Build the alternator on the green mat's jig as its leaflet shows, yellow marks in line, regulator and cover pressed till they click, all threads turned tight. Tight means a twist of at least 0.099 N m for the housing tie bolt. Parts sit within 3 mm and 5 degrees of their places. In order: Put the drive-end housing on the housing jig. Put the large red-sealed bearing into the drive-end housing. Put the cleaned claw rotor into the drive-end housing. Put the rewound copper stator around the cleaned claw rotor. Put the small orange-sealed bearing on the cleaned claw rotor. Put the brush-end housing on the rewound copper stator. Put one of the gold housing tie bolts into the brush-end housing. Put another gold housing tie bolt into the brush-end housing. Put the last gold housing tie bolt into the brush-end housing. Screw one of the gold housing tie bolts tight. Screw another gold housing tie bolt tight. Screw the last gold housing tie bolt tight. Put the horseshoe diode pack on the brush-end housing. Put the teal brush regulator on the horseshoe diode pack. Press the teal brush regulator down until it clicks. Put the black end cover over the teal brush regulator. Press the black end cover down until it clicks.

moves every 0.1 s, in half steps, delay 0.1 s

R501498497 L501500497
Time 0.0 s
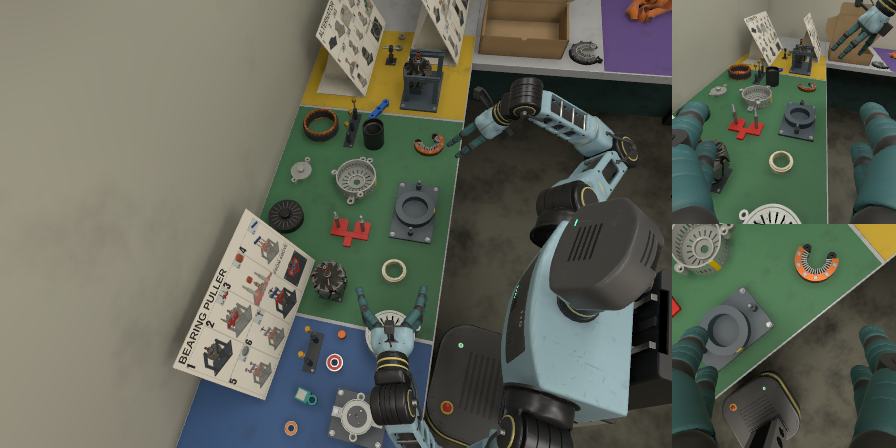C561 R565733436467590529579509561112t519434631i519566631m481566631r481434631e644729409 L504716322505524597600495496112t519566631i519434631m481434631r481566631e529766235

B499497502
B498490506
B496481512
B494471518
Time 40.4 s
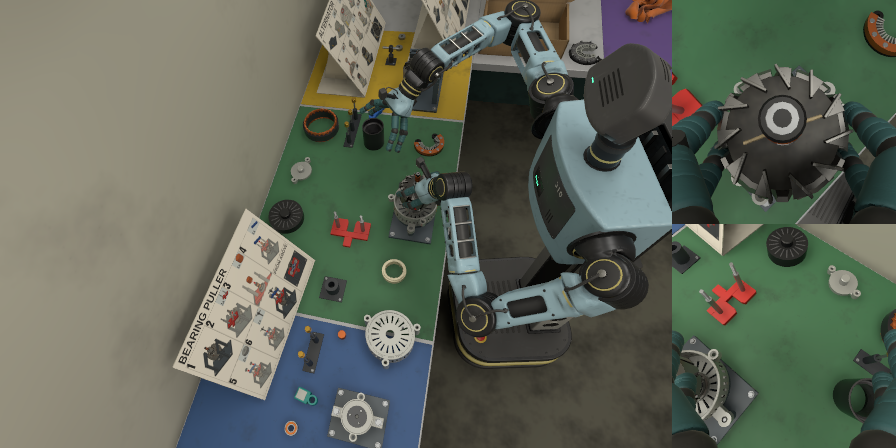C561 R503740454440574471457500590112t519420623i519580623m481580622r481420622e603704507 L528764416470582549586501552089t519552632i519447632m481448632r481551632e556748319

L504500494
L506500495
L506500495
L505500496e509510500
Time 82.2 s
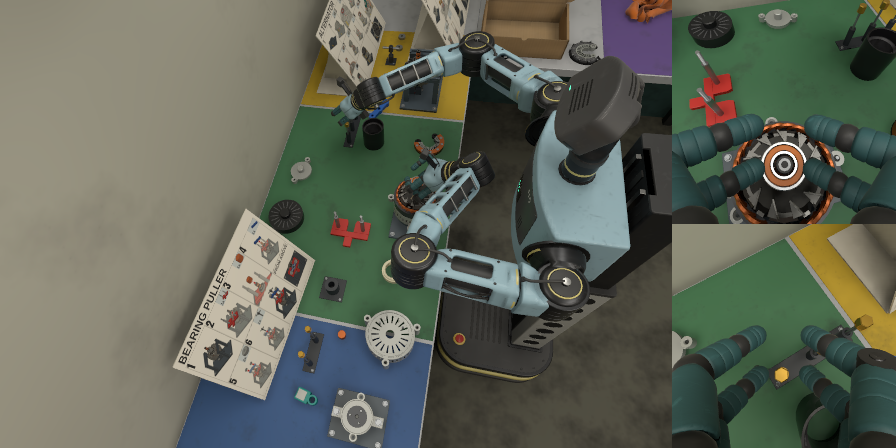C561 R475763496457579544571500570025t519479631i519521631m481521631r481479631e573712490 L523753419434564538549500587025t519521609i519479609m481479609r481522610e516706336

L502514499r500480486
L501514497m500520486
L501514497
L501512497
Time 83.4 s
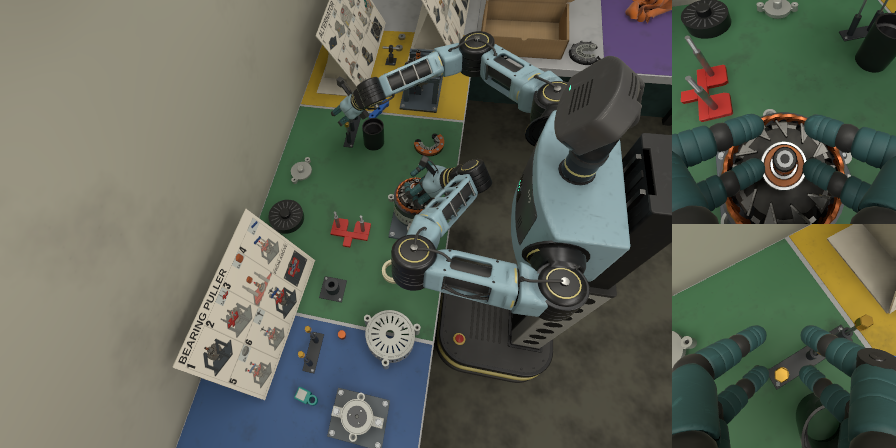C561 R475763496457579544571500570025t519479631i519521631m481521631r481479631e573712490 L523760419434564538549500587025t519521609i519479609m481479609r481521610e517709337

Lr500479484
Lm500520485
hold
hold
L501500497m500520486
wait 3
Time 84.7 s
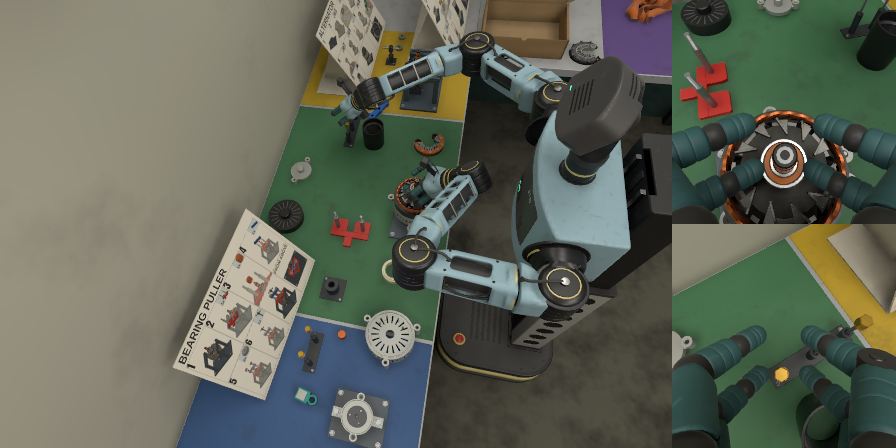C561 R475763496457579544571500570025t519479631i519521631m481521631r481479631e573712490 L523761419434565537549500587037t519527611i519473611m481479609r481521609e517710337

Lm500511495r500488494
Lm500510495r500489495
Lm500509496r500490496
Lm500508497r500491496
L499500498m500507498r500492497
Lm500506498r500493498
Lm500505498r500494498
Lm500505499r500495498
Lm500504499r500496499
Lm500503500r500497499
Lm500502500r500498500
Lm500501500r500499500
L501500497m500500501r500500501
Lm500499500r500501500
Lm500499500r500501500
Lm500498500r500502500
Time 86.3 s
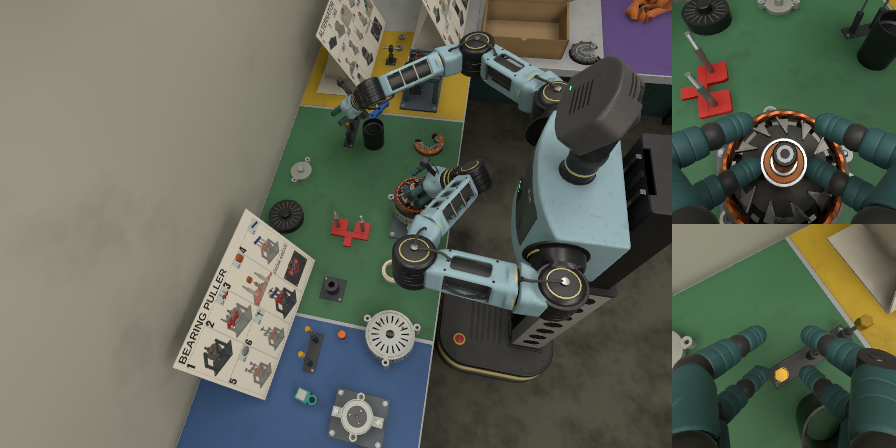C561 R475763496457579544571500570025t519479631i519521631m481521631r481479631e573712490 L523761419434565537548500587039t519527612i519472612m481476611r481524611e517710337

Lt500501501i500499501m500496502r500503502
Lm500496502r500504502
hold
hold
Lm500499500
Lm500499500r500501500
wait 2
Lt500502501i500498501m500498501r500502501
Lt500515509i500486509m500485509r500515509
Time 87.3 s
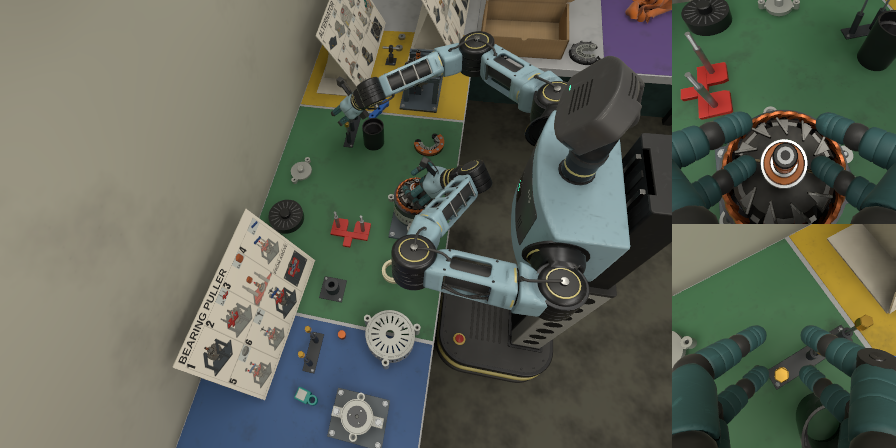C561 R475763496457579544571500570025t519479631i519521631m481521631r481479631e573712490 L523761419433565537548500587041t519529613i519471613m481471613r481528613e517710337

Lt500535512i500461512m500461512r500539512
Lt500551504i500444502m500444502r500556502
Lt500549491i500452494m500452494r500548494
Lt500531488i500471490
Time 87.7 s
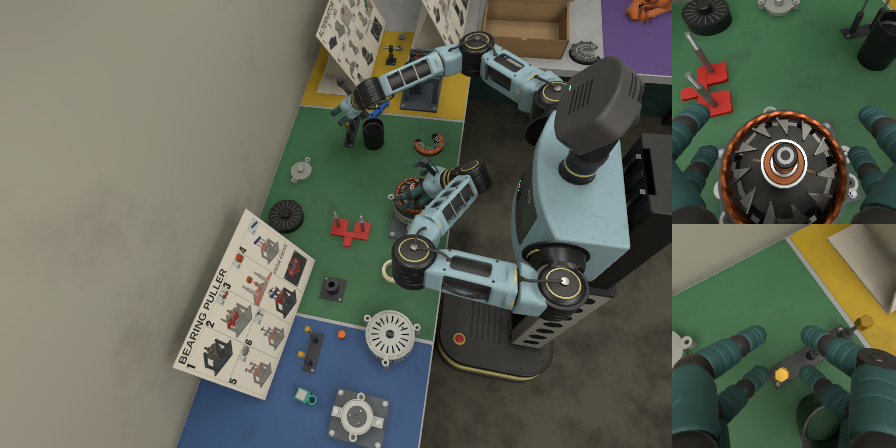C561 R475763496457579544571500570025t519479631i519521631m481521631r481479631e573712490 L523761419433565537548500587112t518572624i519428624m481428624r481571624e517710337

Lt500515491i500485491m500485491r500516491
Lr500508494
hold
L497484488499502498500t500489507i500512507m500510506r500489506
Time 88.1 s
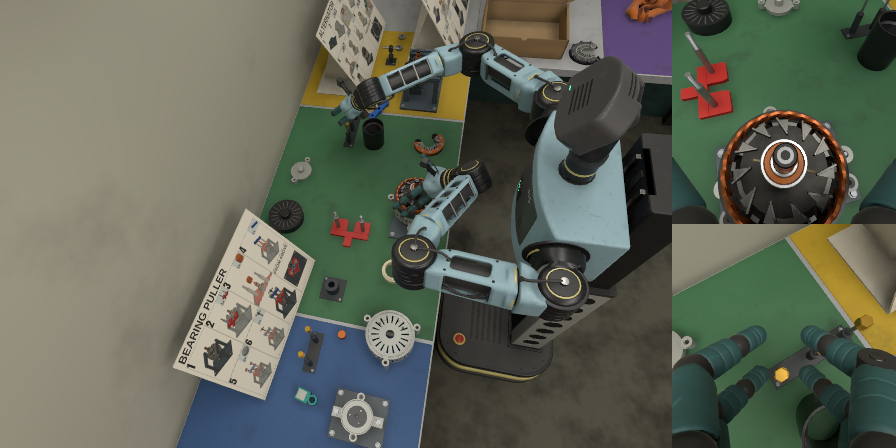C561 R475763496457579544571500570025t519479631i519521631m481521631r481479631e573712490 L523761419433565537548500587112t518594613i519406613m481406613r481594614e517710337

L485452463497504493500t500486508i500513508m500513508r500487508
L473424438491506486500t500488507i500512507r500488507
L466412419489508481500i500505503m500504502r500495503
L464422409488508479500t500498501
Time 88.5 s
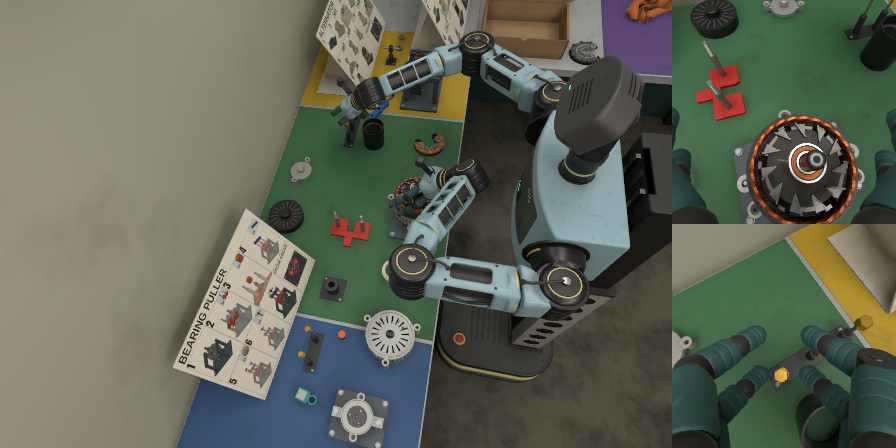C561 R475763496457579544571500570025t519479631i519521631m481521631r481479631e573712490 L520753413438569537551500586112t518581621i519418621m481418621r481581621e515706330

L461450399485510478500t500494504i500508505m500507504r500491505
L459482391484510476500t500499501i500503502m500503502r500497502
L461514384482510475500t500502500i500499500r500501500
L461536379482510475500t500503498i500497498m500499499r500504498
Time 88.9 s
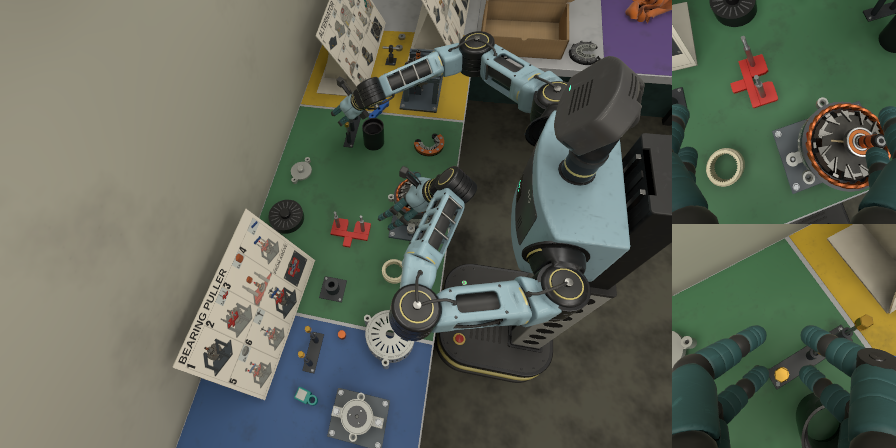C561 R475763496457579544571500570025t519479631i519521631m481521631r481479631e573712490 L513745395450580534556500583112t518578624i519423624m481421623r481577624e514701308

L464548378481510474500
L469552378481510474500
L473554378482510475500
L477554376480510476500
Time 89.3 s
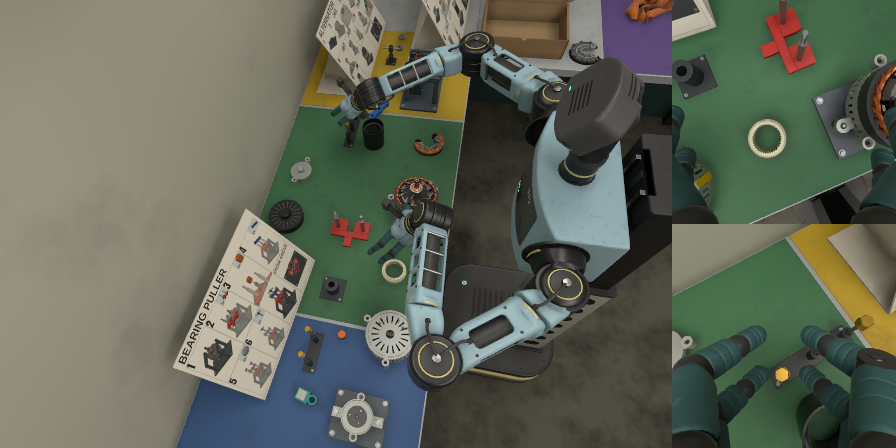C561 R475763496457579544571500570025t519479631i519521631m481521631r481479631e573712490 L507754374465589528561500579112t518580622i519420622m481420622r481580623e521704285

L479554377480508476500
L481554376481508478500
L486554376481510478500
L488552375479510479500
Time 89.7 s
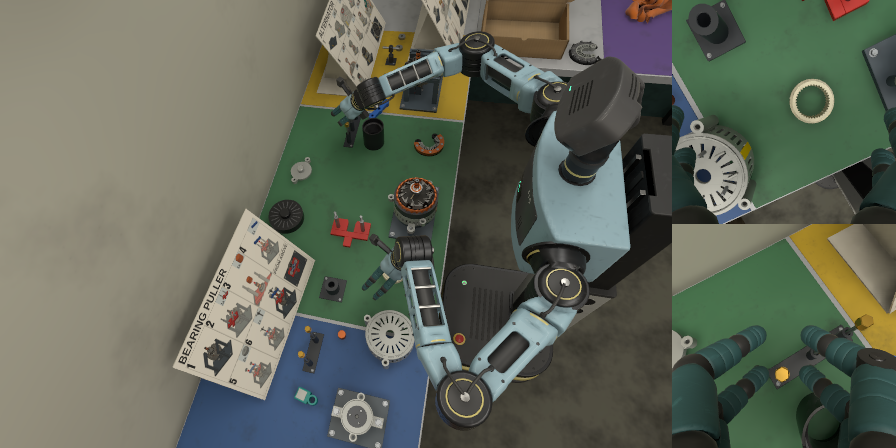C561 R475763496457579544571500570025t519479631i519521631m481521631r481479631e573712490 L504763353479596519566499575112t518580622i519420622m481420622r481580622e532707269

L490552376479510479500
L492552375479508479500
L494552375479508479500
L497544391481508483500
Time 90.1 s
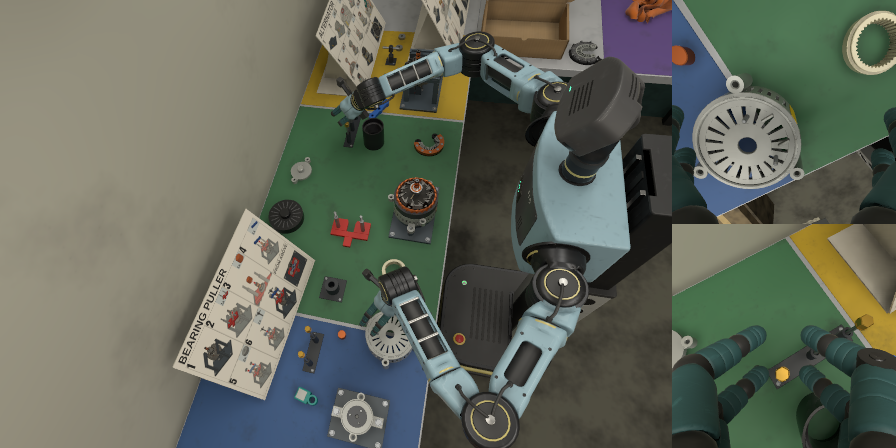C561 R475763495457579544571500570025t519479631i519521631m481521631r481479631e573712490 L502773331492599509570499571112t518580622i519420622m481420622r481580622e542708261

L500528429
hold
L500502491
hold
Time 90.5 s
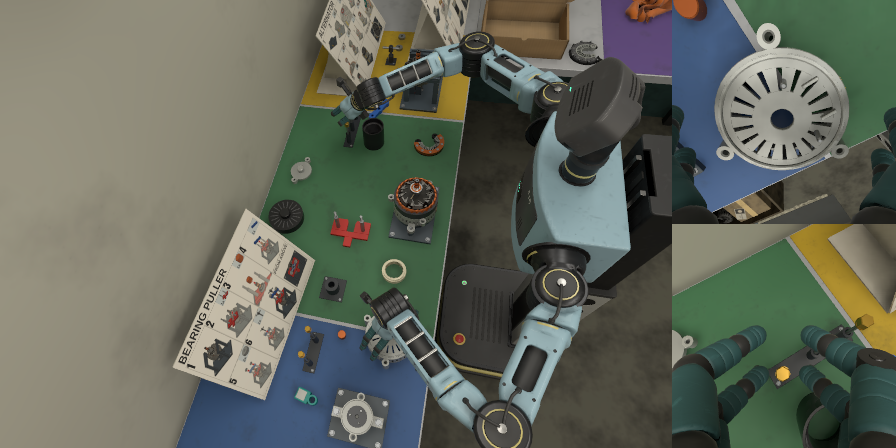C561 R475763495457579544571500570025t519479631i519521631m481521631r481479631e573712490 L502778319499600503572499569112t518580622i519420622m481420622r481580622e548709257

L500498500498500501500
L502500499
L502514499498498501500
L504530498497496499500
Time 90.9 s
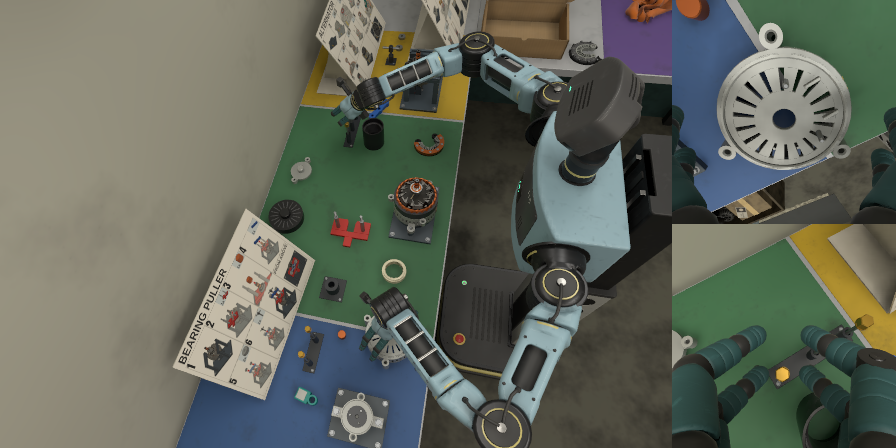C561 R475763495457579544571500570025t519479631i519521631m481521631r481479631e573712490 L501778319499600502572500569112t518580622i519420622m481420622r481580622e547709257

L504538498
L504536498e491500504
L504528498
L502520499
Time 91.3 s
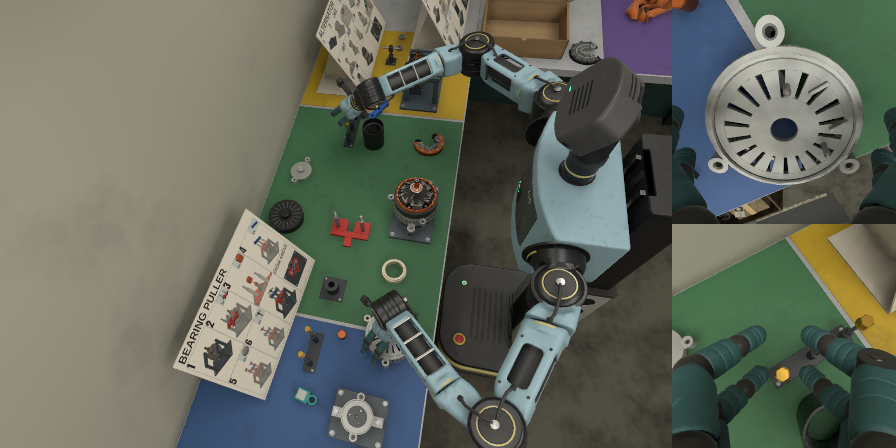C561 R475763495457579544571500570025t519479631i519521631m481521631r481479631e573712490 L502784319499600501571500570112t518580622i519420622m481420622r481580622e546710258

L502512499
hold
hold
Lt500498502i500504503m500502502r500496503
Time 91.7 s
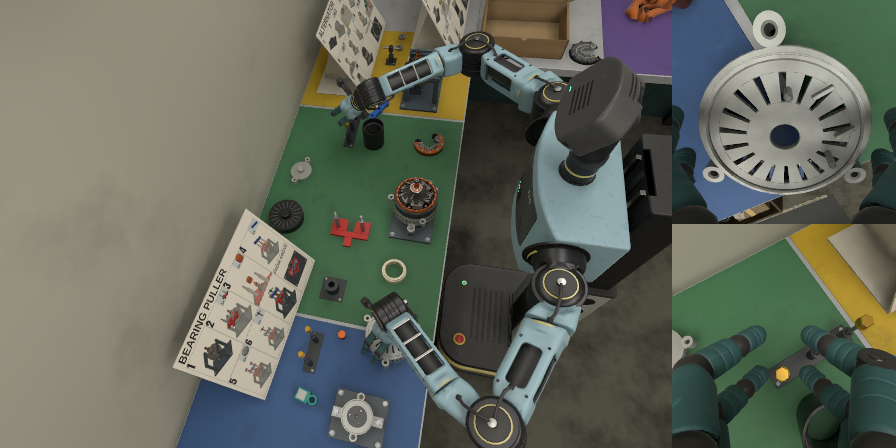C561 R475763495457579544571500570025t519479631i519521631m481521631r481479631e573712490 L502786319499600500571500570112t518580622i519420622m481420622r481580622e546710259

Lt500489507i500512508m500511507r500487508
Lt500489508i500512508r500487508
Lt500488506i500513506m500511507r500487506
Lt500499500i500513503m500510504r500499500
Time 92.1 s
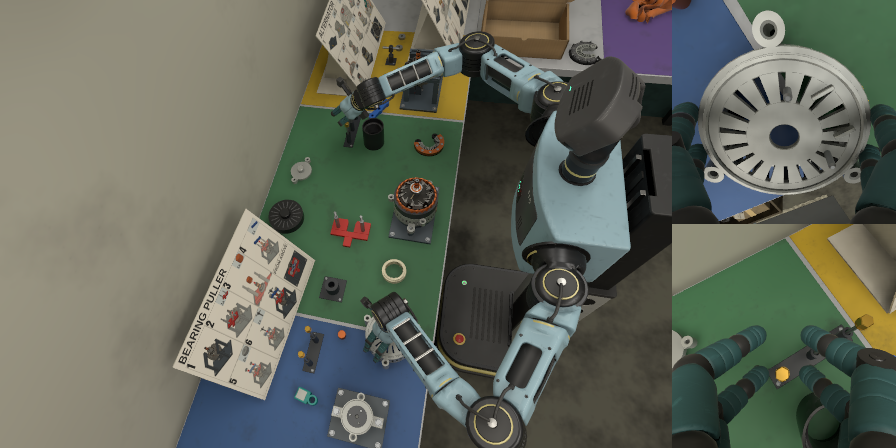C561 R475763495457579544571500570025t519479631i519521631m481521631r481479631e573712490 L502786319499600501571500570112t518571629i519429629m481428628r481571629e546710259

Lt500489504i500518506m500514505r500483506
Lt500473507i500540507m500537507r500458507
Lt500457506i500561501m500557502r500435502
L502502499t500457506i500563501m500559502r500435501
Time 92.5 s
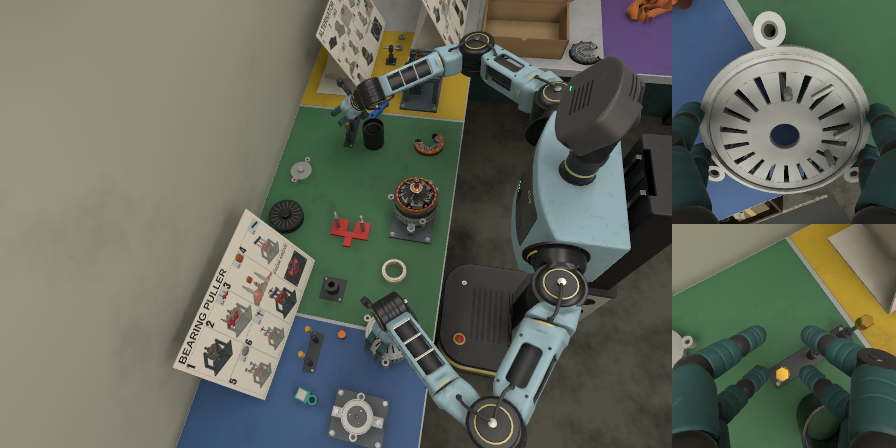C561 R475763495457579544571500570025t519479631i519521631m481521631r481479631e573712490 L502786319499600501571500570112t519569629i519432630m481431629r481569629e546710259

Li500564500
Lm500560502r500436500
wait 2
L502468504501502502500
L503436512501506502500
L509412533501516502500
L519408555498526501500
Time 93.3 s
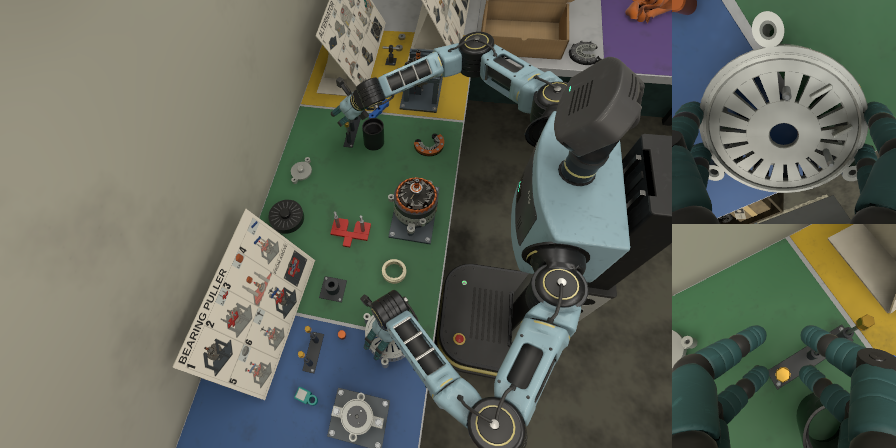C561 R475763495457579544571500570025t519479631i519521631m481521631r481479631e573712490 L502782319499600501572500569112t520567629i519432630m481431629r481568630e546709258

L524414579498536501500
L527420595499544498500
L529426604499548498500
L531428607500550500500e430474566
